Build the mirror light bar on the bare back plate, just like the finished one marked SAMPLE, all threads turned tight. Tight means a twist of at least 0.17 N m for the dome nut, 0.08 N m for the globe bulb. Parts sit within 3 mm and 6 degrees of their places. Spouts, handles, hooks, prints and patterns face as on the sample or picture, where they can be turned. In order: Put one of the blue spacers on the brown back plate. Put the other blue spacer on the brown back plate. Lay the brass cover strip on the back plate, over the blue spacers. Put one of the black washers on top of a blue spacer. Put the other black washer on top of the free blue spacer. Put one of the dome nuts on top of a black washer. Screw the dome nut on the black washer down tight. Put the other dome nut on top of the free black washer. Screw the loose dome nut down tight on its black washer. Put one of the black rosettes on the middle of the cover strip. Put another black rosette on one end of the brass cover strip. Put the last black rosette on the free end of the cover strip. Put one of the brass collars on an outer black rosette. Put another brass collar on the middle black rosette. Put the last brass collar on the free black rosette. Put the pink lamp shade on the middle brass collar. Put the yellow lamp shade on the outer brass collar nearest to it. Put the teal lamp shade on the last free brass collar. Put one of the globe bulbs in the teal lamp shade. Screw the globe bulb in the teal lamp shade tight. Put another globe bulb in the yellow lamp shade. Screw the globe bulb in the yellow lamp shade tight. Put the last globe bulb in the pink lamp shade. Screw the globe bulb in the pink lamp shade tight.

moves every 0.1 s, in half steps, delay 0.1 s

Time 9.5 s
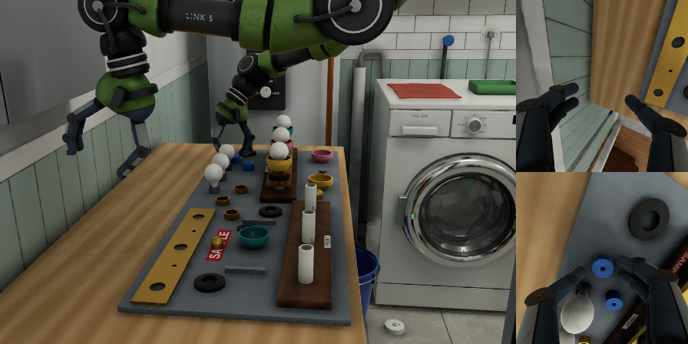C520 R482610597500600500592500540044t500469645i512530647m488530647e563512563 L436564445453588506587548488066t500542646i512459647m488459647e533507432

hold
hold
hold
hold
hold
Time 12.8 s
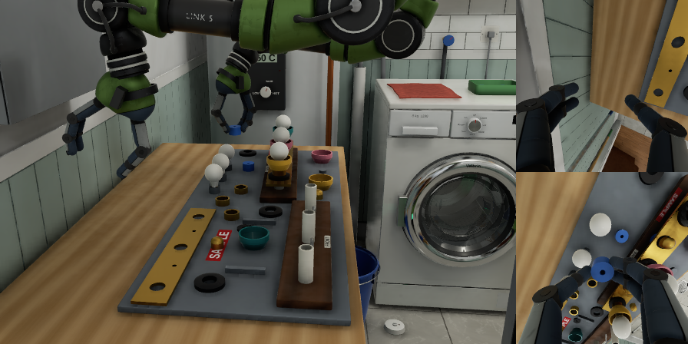C520 R485583566500600501587500548023t500479645i512519647m488519646e581526545 L436564445453588506587548488066t500542646i512459647m488459647e533507432

R525498373498488500500
R530498376500488500500
R536500376500488500500
R544500379498488500500
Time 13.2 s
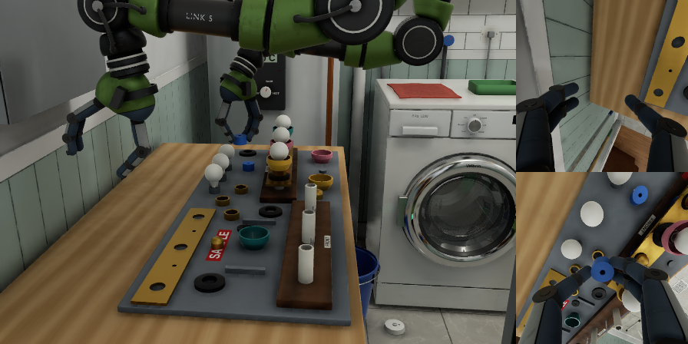C520 R489583543500600501584500555023t500479645i512519647m488519646e588529538 L436564445453588506587548488066t500542646i512459647m488459647e533507432

R550500383498488500500
R556498385498488500500
R562498388500488500500
R568498390500488500500
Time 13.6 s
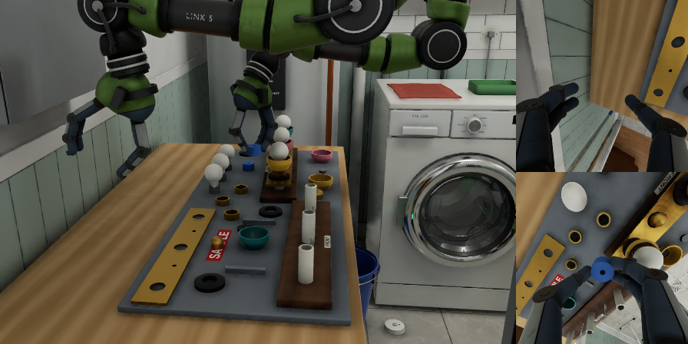C520 R498583522500600500579500561023t500479645i512519647m488519646e598531533 L436564445453588506587548488066t500542646i512459647m488459647e533507432

R571500395498488500500
R575500397498488500500
R577500399498488500500
R579506399498488500500
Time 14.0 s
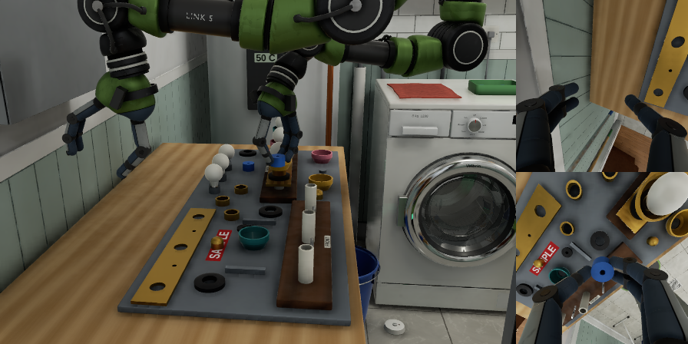C520 R511583502500600501574500567023t500479645i512519647m488519646e608531532 L436564445453588506587548488066t500542646i512459647m488459647e533507432

R577516403498490500500
R564534418498492500500
R548548439500494500500
R530552464500496500500
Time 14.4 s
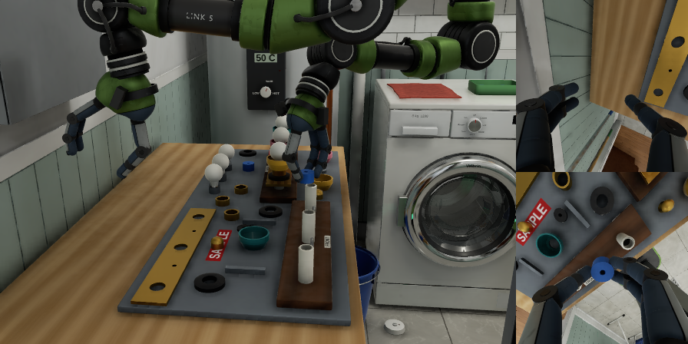C520 R524587486500600500570500571023t500479645i512519647m488519646e614531535 L436564445453588506587548488066t500542646i512459647m488459647e533507432

R515544481
R506526494498498500500
hold
R502502500
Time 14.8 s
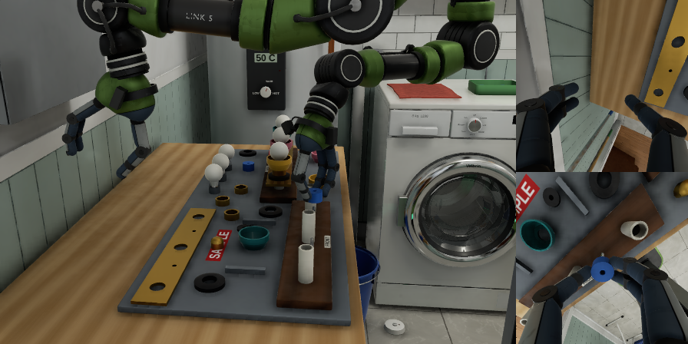C520 R526594482500600500569500572023t500479645i512519647m488519646e615531535 L436564445453588506587548488066t500542646i512459647m488459647e533507432

hold
hold
R502498500
hold
R502498502
R502500502
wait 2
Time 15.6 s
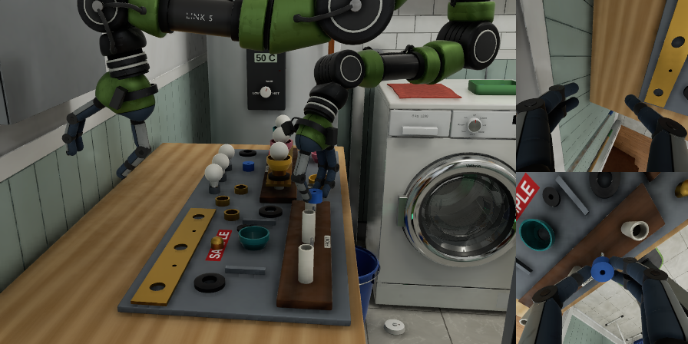C520 R526595482500600500569500573023t500479645i512519647m488519646e615531535 L436564445453588506587548488066t500542646i512459647m488459647e533507432

R500502502
R500508502
R500514502
R502520502
R502522500
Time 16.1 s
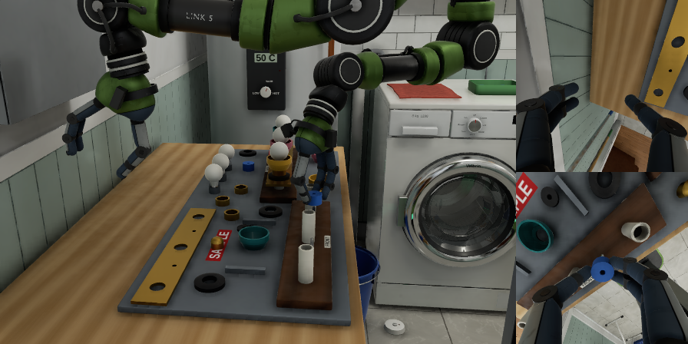C520 R526596483500600500569500573023t500479645i512519647m488519646e615531535 L436564445453588506587548488066t500542646i512459647m488459647e533507432

R502526500
R500532500
R500540500
R502540500
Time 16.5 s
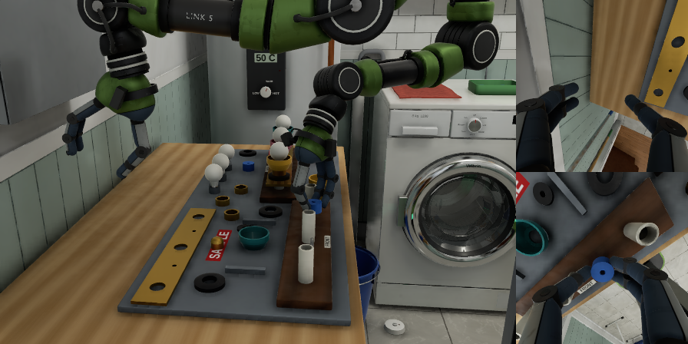C520 R526601483500600500569500573023t500479645i512519647m488519646e614531535 L436564445453588506587548488066t500542646i512459647m488459647e533507432

R502536500
R502524502
hold
hold
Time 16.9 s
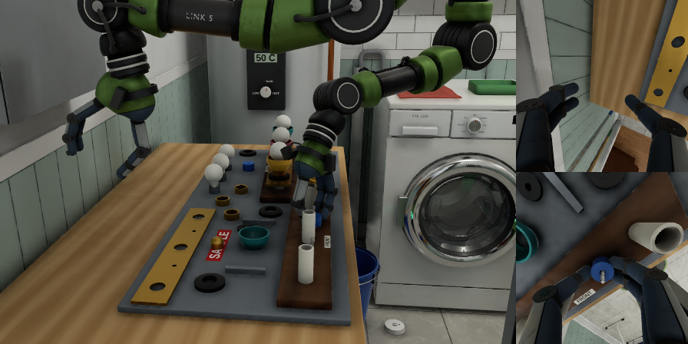C520 R526608483500600500569500573023t500479645i512519647m488519646e613531534 L436564445453588506587548488066t500542646i512459647m488459647e533507432

hold
Rt500505498i500496498m500496499
Rt500501500i500499500m500500501
Rt500499500i500502500m500502500
R502498500t500497500i500503500m500503500
R502482500t500496500i500504500m500504499
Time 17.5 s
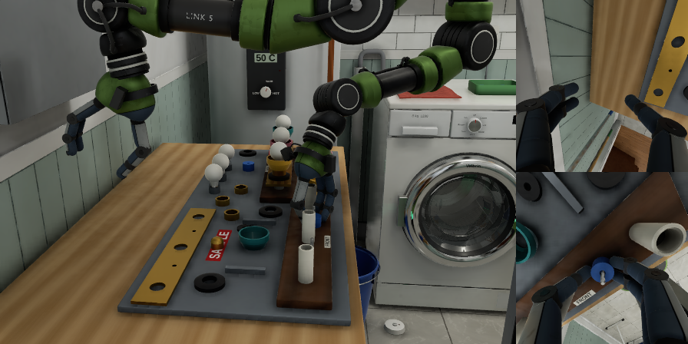C520 R526608483500600500569500573025t500478645i512519647m488520647e613531534 L436564445453588506587548488066t500542646i512459647m488459647e533507432

R502462500t500492500i500509500m500508500
R502432500i500509500m500508500
R502408502
R500388504i500503500
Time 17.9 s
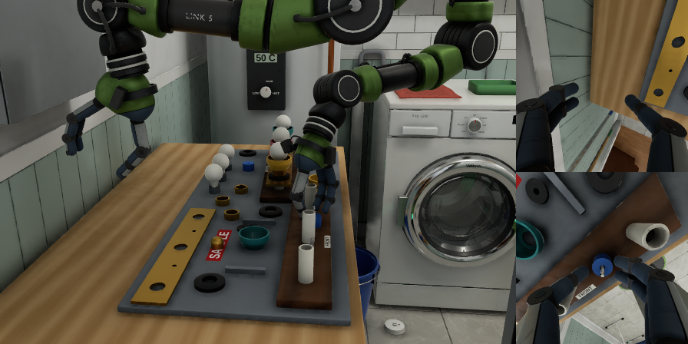C520 R526602483500600500569500573039t500471645i512527647m488527646e614531535 L436564445453588506587548488066t500542646i512459647m488459647e533507432

R497380514500498500500
R489390541500494500500
R479410571500488500500
R469446598502482498500
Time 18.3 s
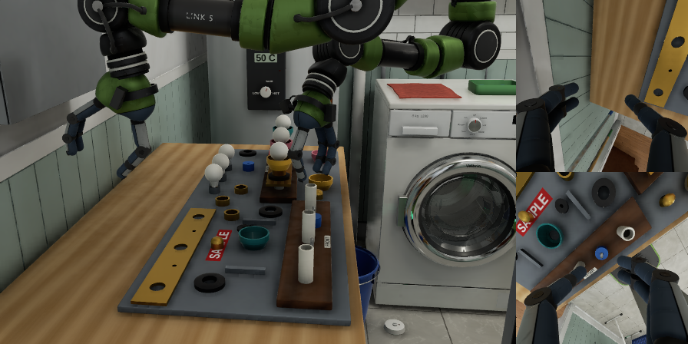C520 R525582485499600500568501574044t500469645i512530647m488530646e616531535 L436564445453588506587548488066t500542646i512459647m488459647e533507432

R464476614502478498500
R462500622502478500500
R460508624500478500500
R460512624500478500500
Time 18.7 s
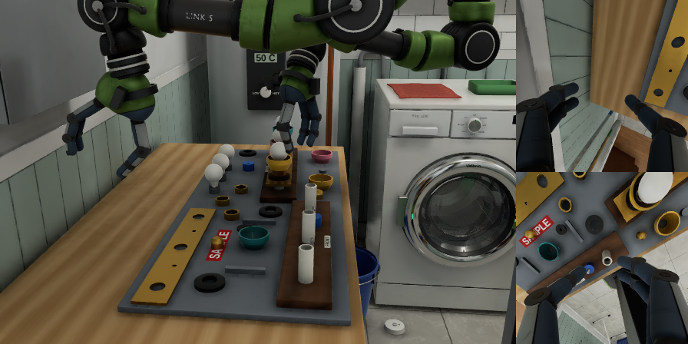C520 R519575505500600500558500581044t500469645i512530647m488530646e614531534 L436564445453588506587548488066t500542646i512459647m488459647e533507432

R462512624500476500500
R462512624502476500500
R460512624502476500500
R460512624502478500500
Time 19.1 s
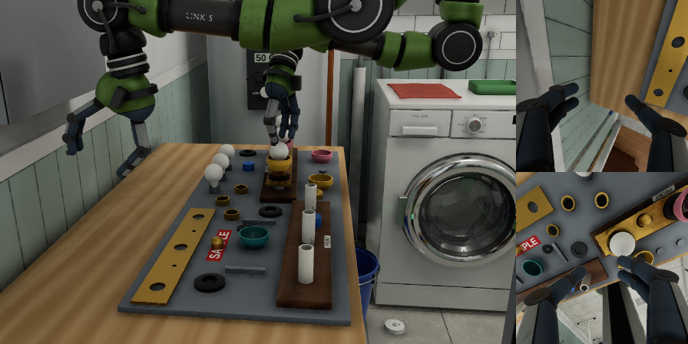C520 R511578527500600499546501589044t500469645i512530647m488530646e605531534 L436564445453588506587548488066t500542646i512459647m488459647e533507432

R462512624502478500500
R462512624502478500500
R462512624502478500500
R462514622502478500500
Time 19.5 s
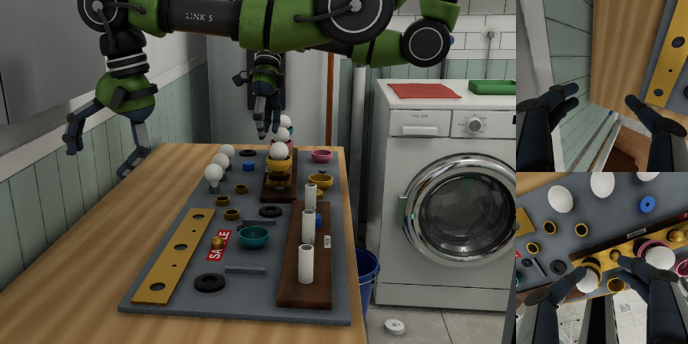C520 R504580550500600500533500595044t500469645i512530647m488530646e592529539 L436564445453588506587548488066t500542646i512459647m488459647e533507432

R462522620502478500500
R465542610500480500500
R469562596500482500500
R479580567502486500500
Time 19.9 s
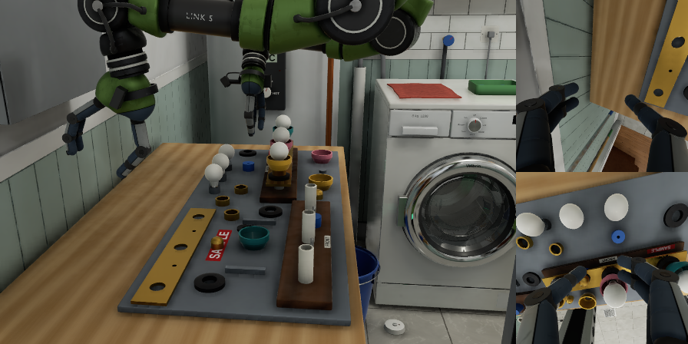C520 R496585572500600500519500598044t500469645i512530647m488530646e577523550 L436564445453588506587548488066t500542646i512459647m488459647e533507432

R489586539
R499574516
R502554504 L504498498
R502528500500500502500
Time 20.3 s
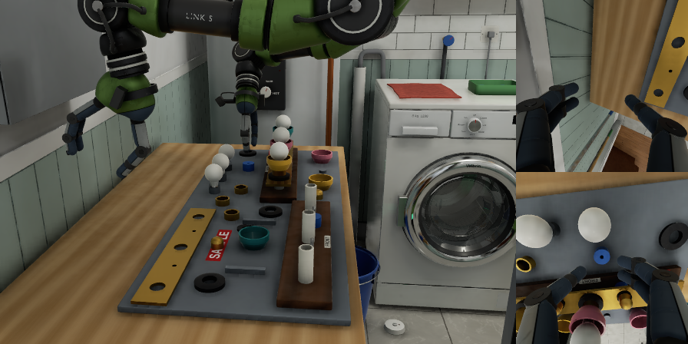C520 R493600582501600500513500599044t500469645i512530647m488530646e567517558 L436564445453588506587548488066t500542646i512459647m488459647e533507432

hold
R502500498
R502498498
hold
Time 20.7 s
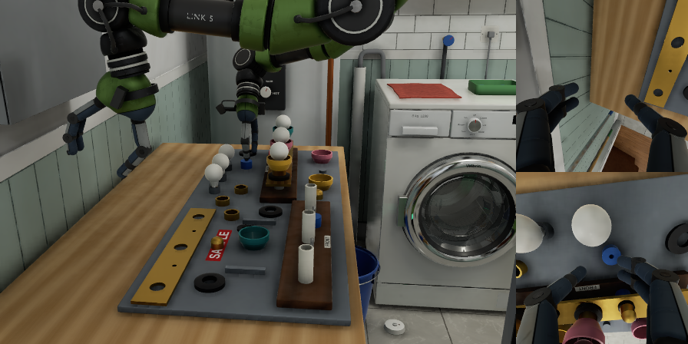C520 R493604582500600500513500599044t500469645i512530647m488530646e565516559 L436564445453588506587548488066t500542646i512459647m488459647e533507432

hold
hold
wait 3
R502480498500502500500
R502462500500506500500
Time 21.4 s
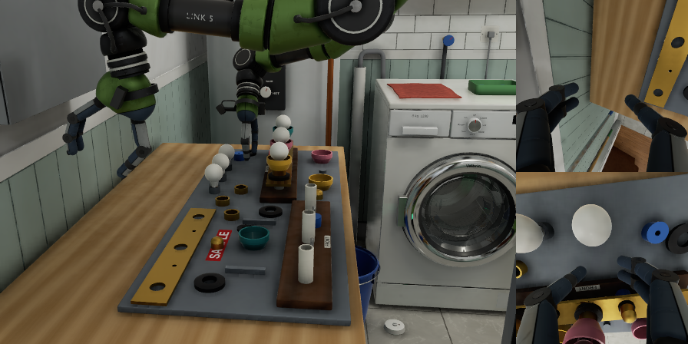C520 R493604582500600500513500599044t500469645i512530647m488530646e566516559 L436564445453588506587548488066t500542646i512459647m488459647e533507432

R497450510500522500500
R497452520500542500500
R492464530500560500500
R492482534500572500500
